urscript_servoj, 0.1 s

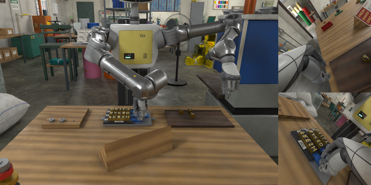R joints 86 20 -96 45 -60 106 24, 602 -46 39, -2 -1 -100, -96 -26 2, 22, tips 15 32 135, 26 70 135, 7 70 135, -11 44 71. L joints 80 91 -96 126 51 -43 68, 604 372 132, 0 -1 -100, -100 9 0, 14, tips 15 -29 134, 16 -73 136, 7 -47 80, -11 -43 71. Torso joints 654. Base. Camera 1478 -184 478, -93 14 -34, 15 99 0
servoj([1.4950, 0.3478, -1.6785, 0.7867, -1.0496, 1.8496, 0.4163]) # right
rq_move(201) # right
set_thumb([0.015, 0.032, 0.135]) # right
set_index([0.026, 0.070, 0.135]) # right
set_middle([0.007, 0.070, 0.135]) # right
set_ring([-0.011, 0.044, 0.071]) # right
servoj([1.3910, 1.5920, -1.6759, 2.1980, 0.8944, -0.7579, 1.1833]) # left
rq_move(220) # left
set_thumb([0.015, -0.029, 0.134]) # left
set_index([0.016, -0.073, 0.136]) # left
set_middle([0.007, -0.047, 0.080]) # left
set_ring([-0.011, -0.043, 0.071]) # left
set_torso([0.654])
set_base([0.000, 0.000, 0.0000])

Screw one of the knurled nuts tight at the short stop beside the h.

rq_move(205) # right
set_thumb([0.015, 0.031, 0.134]) # right
set_index([0.026, 0.066, 0.135]) # right
set_middle([0.007, 0.071, 0.135]) # right
set_ring([-0.011, 0.044, 0.072]) # right
set_index([0.016, -0.072, 0.136]) # left
set_ring([-0.011, -0.043, 0.072]) # left
